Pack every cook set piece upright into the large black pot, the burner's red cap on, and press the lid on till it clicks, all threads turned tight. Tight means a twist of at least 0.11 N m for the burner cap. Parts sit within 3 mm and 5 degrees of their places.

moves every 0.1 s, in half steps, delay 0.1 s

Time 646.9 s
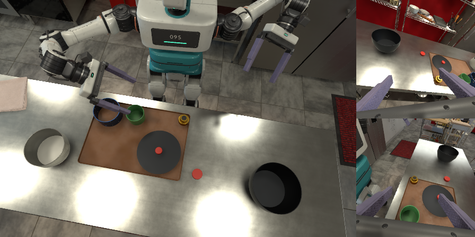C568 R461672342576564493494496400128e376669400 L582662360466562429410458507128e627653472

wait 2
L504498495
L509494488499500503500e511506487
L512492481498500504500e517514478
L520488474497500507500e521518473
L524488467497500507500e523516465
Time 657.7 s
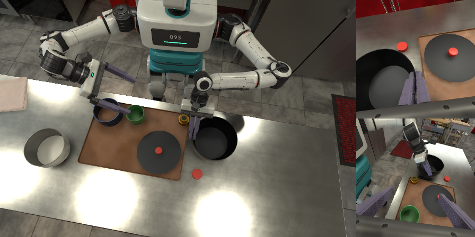C568 R461672342576564493494496400128e376670400 L522712313493582443401502514005e600662363

hold
L500500500500500500517
hold
hold
hold
hold
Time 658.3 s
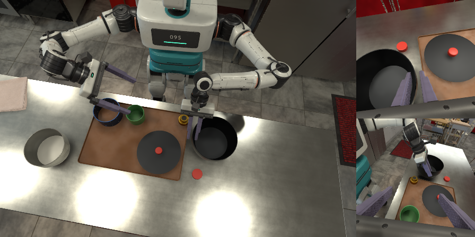C568 R461672342576564493494496400128e376670400 L522712313493582443401501514022e601663363

L501490506
L503478512500500500511
L504460519
L504446523500500500505
L503450521
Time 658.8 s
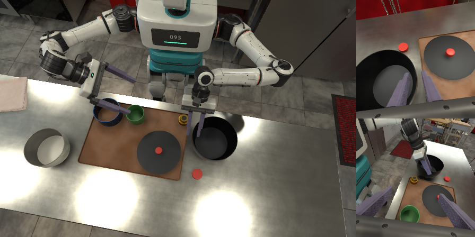C568 R461672342576564493494496400128e376670400 L523704317493582443401502514038e601659364

L502464515
L500480507
L499494503
hold
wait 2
R499500494497500499500
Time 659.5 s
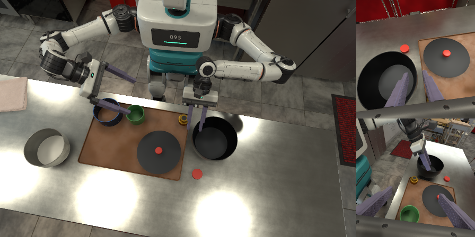C568 R461672342576564493494496400128e376670400 L523699319493582443401502514038e601656365

R499502482495502499500
R498506469491506501500
R495508456485508502500
R489510443478508502500e497498502
R486512429473510502500e496496505
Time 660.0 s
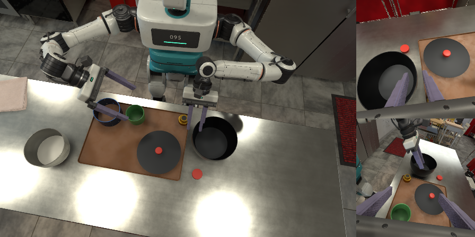C568 R459674332575563481489484402128e376670400 L523699319493582443401502514038e601656365

R480512419468512505500e498500504
R472514410463514508500e499502503
R461514400459514513500e498500501
R452512393454514516500e500500500
R443508389448514522500e499504503
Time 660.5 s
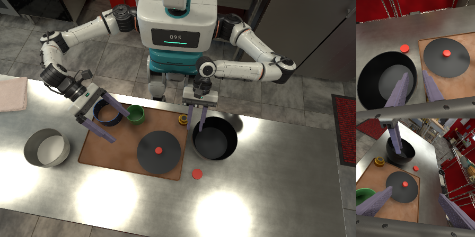C568 R450678306565558451482449416128e376670400 L523699319493582443401502514038e601656365

R432506389445514528500e498506504
R425500394440512536500e498502504 L500500500
R420492397438510544500e499506503
R416486406435508551500e498504504
R418480418433506559500e497504507
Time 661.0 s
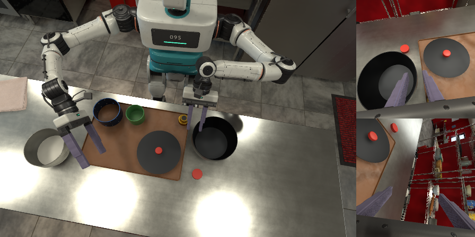C568 R429677277540539417505409459128e376671400 L523699319493582443401502514038e601656365

R424470431432504569500e498502504
R438464446431500576500e498500504
R455458459431496583500e499500503
R476452475430492589500e502506499
R501450490430486593500
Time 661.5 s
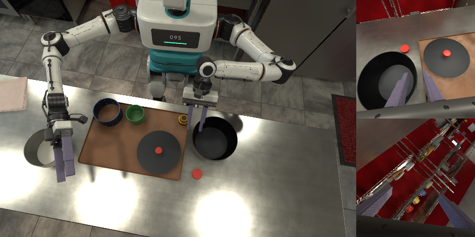C568 R414667264527502404571432519128e376672401 L523699319493582443401502514038e601656365

R526454505434484596500
R548458518434480596500
R563470528437476594500
R574480535441474592500
R576496538444472589500
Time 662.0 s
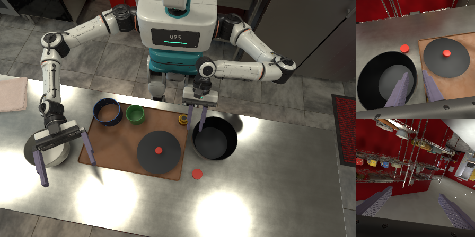C568 R428657269556484419580535549128e377669398 L523699319493582443401502514038e601656365

R570514540449470586500
R559532540454470586500
R545546541460470585500
R527558537465468582500
R506568534469468581500e516476484
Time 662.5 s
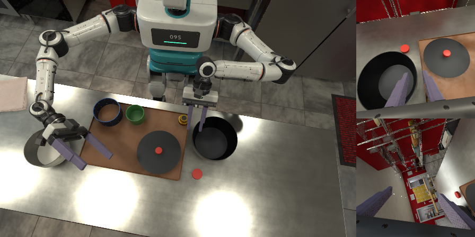C568 R443667280581513443508594533128e381661393 L523699319493582443401502514038e601656365

R484576528476470580500e515478486
R464574526482472576500e515474486
R447568525488474573500e514470489
R433562524493476570500e515470491
R420554522498478567500e516472492
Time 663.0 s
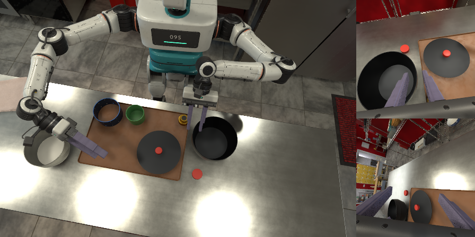C568 R434685287570557457442580512128e384656391 L523699319493582443401502514038e601656365

R413542522500482563500e514474492
R409530524504484558500e513476495
R408518525506486552500e513478495
R411510523507490547500e511478496
R417502524509492542500e510480497
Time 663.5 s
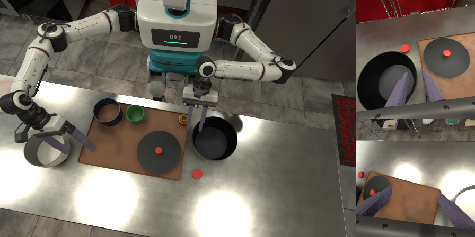C568 R409694294534588468407537501128e387649389 L523699319493582443401502514038e601656365

R426496524510494536500e511484496
R434494523510496532500
R444490519506498526500
R454488516506498522500
R466490513506500515500
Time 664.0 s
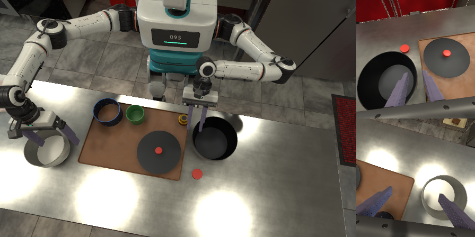C568 R390692300507597476400507498128e389645389 L523699319493582443401502514038e601656365

R479494508503500510500
R489498504501500506500
hold
R500500500
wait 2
R500510500500500500475
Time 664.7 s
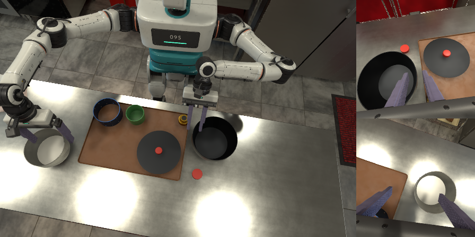C568 R386691302500598479400500498128e390643389 L523699319493582443401502514038e601656365

R500522500502500499460
R500526500502500499460
R500526500500500500460
R500526500501500502460
R500526500500500500460
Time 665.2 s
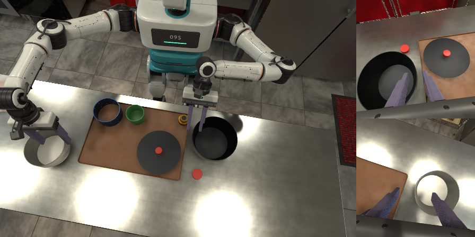C568 R386697302501598480400500498088e389646389 L523699319493582443401502514038e601656365

R502524499500500500460
R500522500500500500460
R500514500500500500478
R500504500
hold
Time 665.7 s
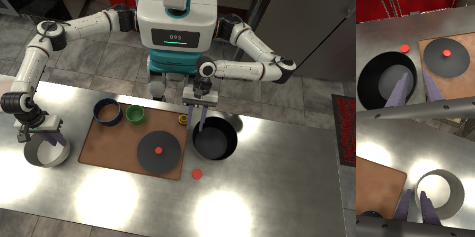C568 R386702302500598480400500498026e387647390 L523699319493582443401502514038e601656365

hold
R501512497
R500526496
R499538494
R499542494
R500534496
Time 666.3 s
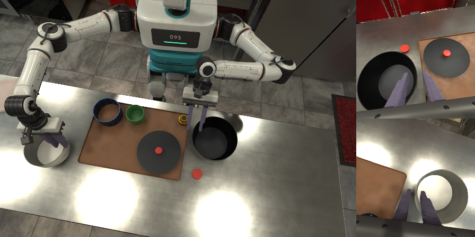C568 R386708301500598480400500498026e387651389 L523699319493582443401502514038e601656365

R501524497
hold
R500504500
hold
R500500500
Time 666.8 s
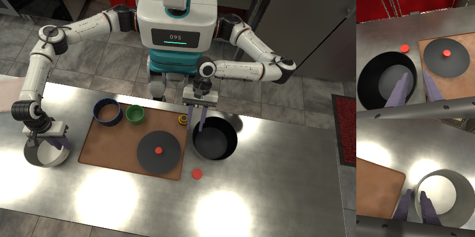C568 R386713300500598480400500498026e387652389 L523699319493582443401502514038e601656365

R500500500500500500474 L504500500
L518496499500498500500
R502496499 L536492497498494501500
R504480500 L560490495498490501500
R514462501500498500500 L579486492497488499500
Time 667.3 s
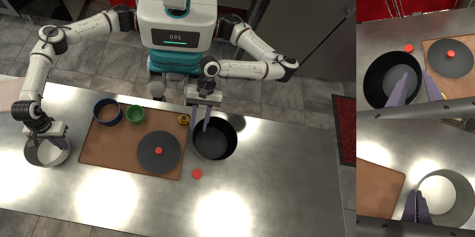C568 R386711300501598480400500498005e387651389 L531697318495582442401501510038e607657368

R541448506500494500500 L590482491496488500500
R570444512500492500500 L595482492496488500500e558500554
R589454517501490502500 L599484490495486499500
R599466518501486502500 L599482490495486499500
R603476516500486500500 L597482491497486499500
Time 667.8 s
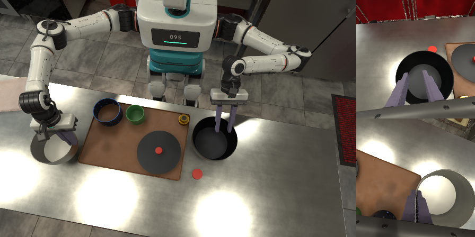C568 R403700303501598480400500491005e389646389 L555693315502579439400502499038e620658380

R603480516500486500500 L597482491496486500500
R604484517500486500500 L597482491495486499500
R606484518500488500500 L597482491495486499500
R605484516502488499500e534478482 L590484491494486501500
R604484517502486499500e538476482 L579486492494488501500
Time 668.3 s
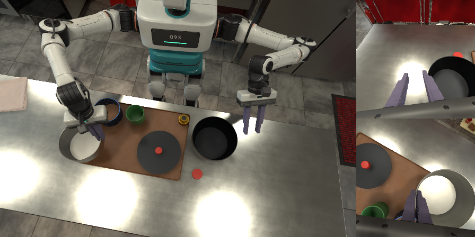C568 R435694307504598481403500477005e396640385 L584688312510576436401500485038e633662398

R604484517500486500500 L560490495496492500500
R604484517500486500500 L537492496497494499500
R604482517500486500500 L518496499
R605484516499488498500
R605484516497488499500
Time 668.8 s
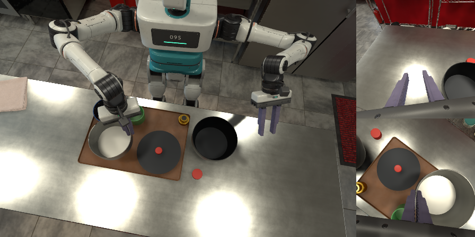C568 R465690312507598482406500465005e409635379 L593686311513574435402500480038e635663403

R603484516498486501500 L500500500
R597484514500488500500
R588486515500488500500e560484487
R567490511e546486496
R544492507499494498500
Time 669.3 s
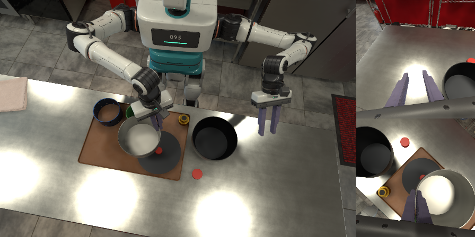C568 R490686316508598482411499455005e426631374 L593686311513574435402500480038e635663403

R521496504499496498500
hold
hold
hold
B500500501
B500500508
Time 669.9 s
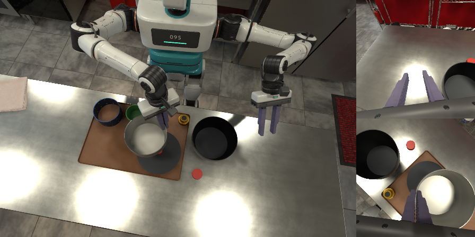C568 R492686316510598482411500454005e427631374 L593686311513574435402500480038e635663403

B500500522
R503498501 L503500501 B500500538
B500500551
L504500502 B500500561
R503500501 B500500566
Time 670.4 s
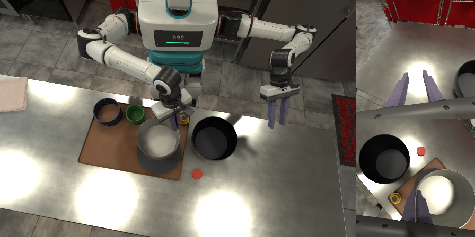C568 R510686316512598484418500442005e440631362 L611686324522574437405500467038e641663424

B500500568
B500500566
B500500561
R497498499 B500500551
B500500538
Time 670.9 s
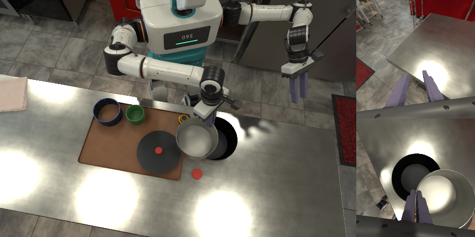C568 R543686322515598487435500424005e463631350 L638686355537574444416500445038e642664458

B500500523
L498500497 B500500509
R496500498
hold
hold
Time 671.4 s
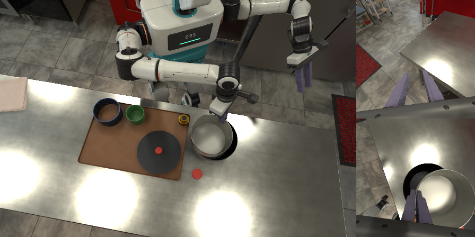C568 R550686324516598488440500420005e466631348 L643686362540574446420500440038e642663463

L500500500
hold
hold
R517502506
R534508514498502501500
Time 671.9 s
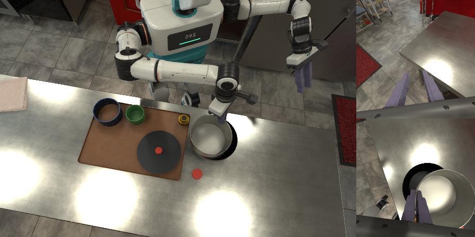C568 R551686324517598488440500420005e468632348 L643686362540574446420500440038e642663463

R541530518
R537552515498502501500
R520564507
R505566501
R500562500
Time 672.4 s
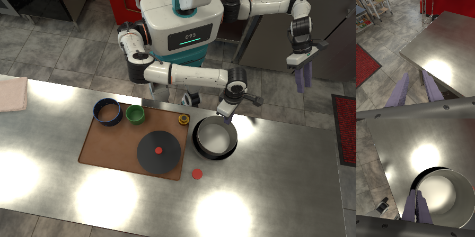C568 R559700327515598487439499421005e474637347 L643686362540574446420500440038e642663463

R500556500
R500544500
R498532501
R498514501
hold
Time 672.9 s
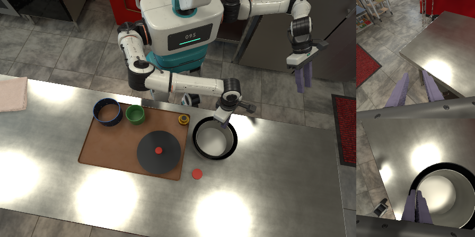C568 R559711327516598487439499421005e474641345 L643686362540574446420500440038e642663463

R500498500
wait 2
R500502500
R500508500500500500514
R500506500500500500510
R500502500
hold
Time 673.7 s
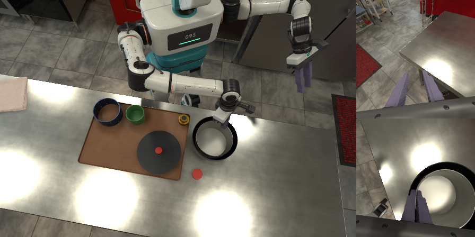C568 R559712327516598487439500421005e473642345 L643686362540574446420500440038e642663463

hold
hold
hold
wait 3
R500498500
R500486500
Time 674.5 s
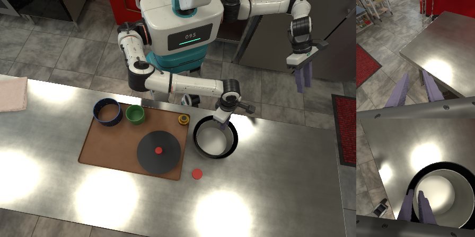C568 R559712327516598487439500421015e474642345 L643686362540574446420500440038e642663463

R502470499
R502456499
R498450501
R498458501
R500468500
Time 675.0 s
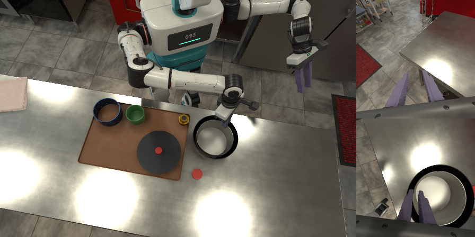C568 R559703327516598487438500421015e474638346 L643686362540574446420500440038e642663463

R500484500
hold
hold
R481498492498504501500 L481502495501506502503
R460496484496510500500 L457504491504512502510
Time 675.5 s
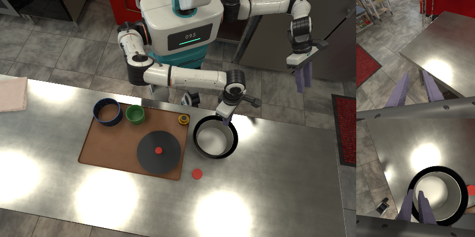C568 R558699327515598487438499421015e473636347 L643686362539575446420500441038e642663463

R435492474492516498500e437476496 L432508487505518501500
R417490466487520498500 L413510482505524501516
R405486461486524497500 L397510480505530504500
R399486460486524497500 L392510479505532504508
R396488459486524497500 L391510477504532502500
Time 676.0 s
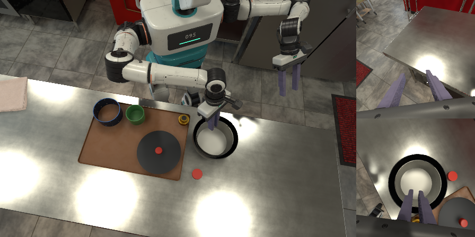C568 R540697320515596476427494432015e455632346 L623688359527578443410500457057e642662457

R397488461486524497500 L391512477502532503509e494486455
R397486461485524495500 L392512479502534503500e493490453
R397484461485524495500 L392510479499534503508e491494450
R397486461484524493500 L389510478498532504500
R398488458486524492500e412516529 L390508480497532502508
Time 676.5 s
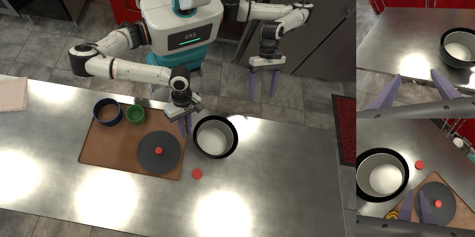C568 R508692308512590457412490454015e424633352 L589691352505579439400499490082e639659439

R398486458486524492500 L390508480495532503500
R397486461485522490500 L392510479494532501508
R397486461485522490500 L392510479491532501500
R399484460485522490500 L392508479491532501507
R406486463485520490500 L400508481491530501500e475504447
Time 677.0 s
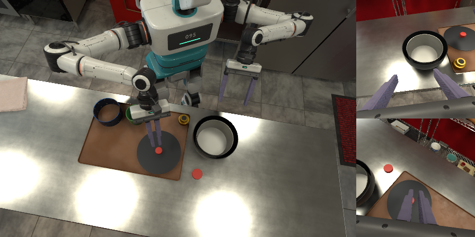C568 R479688297510581442403494476015e401643362 L558694346485575436402499521105e633660422

R416488469488518491500 L413506482489526502503e473500455
R436490475489512493500 L435504488492518502500e479506466
R459494482492508495500 L458502492495512503500
R481498492 L481500495
R495498499 L495500499
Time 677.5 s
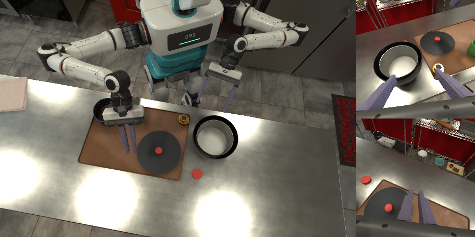C568 R461686290508575434401500488015e391653370 L540695343472571435408500539108e627661413

L500500500500500500500
hold
B500500499
B500500494
B500500483
B500500471
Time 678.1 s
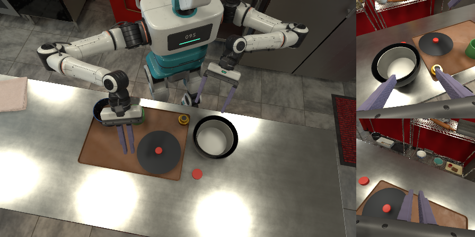C568 R459686291507575434401500490015e389652372 L538695342471571435408499540108e627661410

L497500499 B500500459
R498500501 B500500449
R498500501500502500500 B500500441
R498500501 L498500501 B500500435
R498500501 B500500429
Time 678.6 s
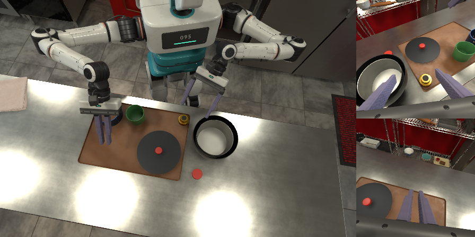C568 R434686300495575434400500507015e379652390 L521695338461571441416499554108e619661392

B500500426
L498500501 B500500425
L500500500500502500500 B500500426
B500500429
B500500434
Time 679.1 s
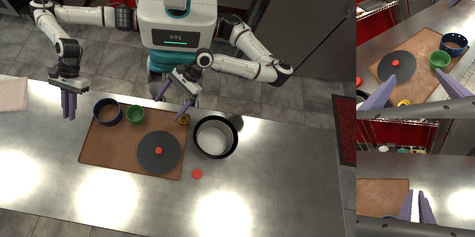C568 R392686329475575438407500537015e367653436 L486695339445571456437499578108e594661357

B500500440
B500500448
B500500458
R502500499 B500500469
L502500499 B500500481
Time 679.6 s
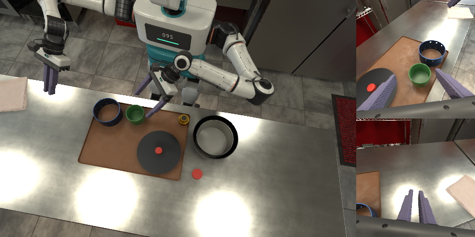C568 R370686355463575444417500555015e367653461 L464695345437571468455500589108e576661341

R501500497
R502500496 L503500498500498500500
hold
L500500500
hold
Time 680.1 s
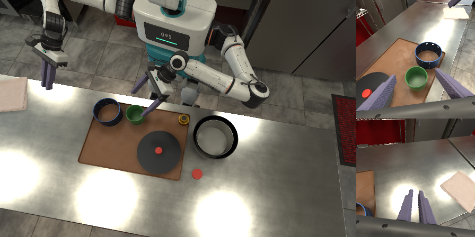C568 R369686357462575445418500557015e368652462 L463695345437571469456500590108e575661341

hold
hold
L499516498500498500500
L498532497
L497534495500498500500
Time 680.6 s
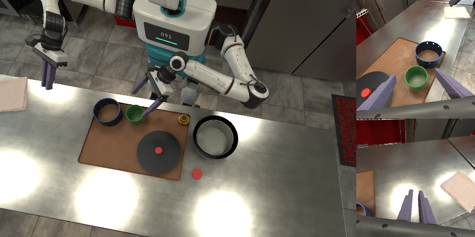C568 R369686357462575445418500557015e368652462 L462699345437571469455500589108e574663340

L497528495498498501500
L499516498
hold
L500500500
hold
L497504499
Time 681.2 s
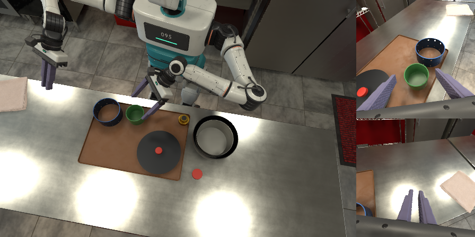C568 R369686357462575445418500557015e368652462 L462703344437570467454500589108e574665340

L491518496
L483534491
L476546487500498500500
L473550486
L478544490
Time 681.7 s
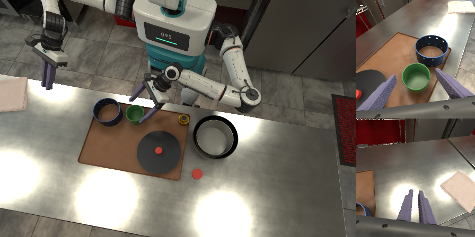C568 R368686357462575445418500557015e368652462 L457712342437571467453500588108e569671339

L486530492e490512499
L494514494
hold
hold
L500500500
L500500500502500499463
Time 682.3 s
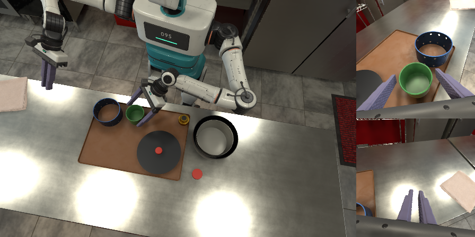C568 R369686357462575445418500557015e368652462 L455716340437570467453500588108e568673339

hold
hold
hold
hold
hold
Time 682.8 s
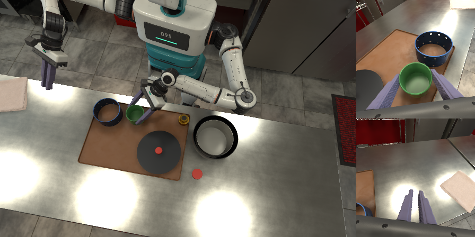C568 R369686357462575445418500557015e368652462 L455716341438571468454500589082e568673339

L500498500
L504480500
L511458496502496499500
L535444488504484495500
L561440482509474492500
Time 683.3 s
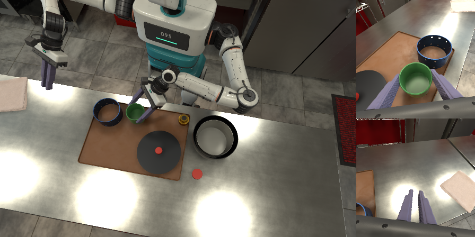C568 R368686357462575445418500557015e368652462 L458709339441572465449499586082e569668339

L584444477511466491500
L599454471510458489500e539454514
L605462470509454488500e540456516
L609464468507452489500e541464518
L610466467505452492500e541468522
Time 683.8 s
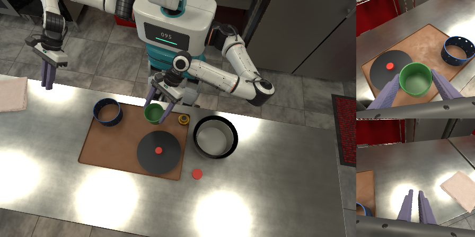C568 R368686357462575445418500557015e368652462 L485696331463580453420498560082e581657343

L610466467502450492500
L610464469499450494500
L610464469495450496500
L612464468492452495500e544474530
L610464467491452496500e547458540
